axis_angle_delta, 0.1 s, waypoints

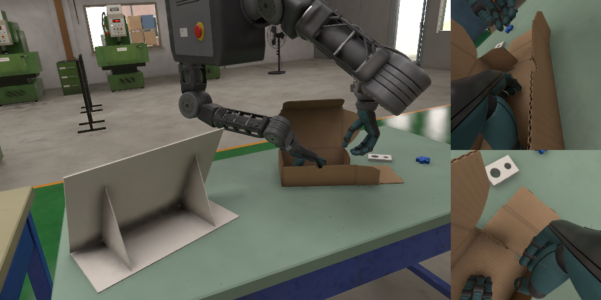R 354 -219 117, -53 34 -78, 64 -45 -63, 20, tips 16 30 124, 21 64 125, 4 64 126, -12 65 122. L 240 -135 6, 4 7 -100, -97 24 -2, 96, tips 15 26 115, 21 -119 116, 4 -120 117, -13 -120 114. Base. Camera -525 -903 521, 47 81 -35, 85 -52 -7

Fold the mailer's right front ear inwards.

right position: -1.9 -5.5 -1.0; rotation: -0.96 -0.19 0.19 2.6; gripper: 2.0; thumb: 0.0 0.1 -0.1; index: 0.0 0.0 0.0; middle: 0.0 0.0 0.0
left position: -0.7 0.3 -1.6; rotation: 0.28 0.94 -0.21 3.1; thumb: 0.4 -0.1 0.0; index: 0.0 0.0 0.0; middle: 0.5 0.9 0.5; ring: 0.0 0.0 0.0
base: 0.0 0.0 0.0
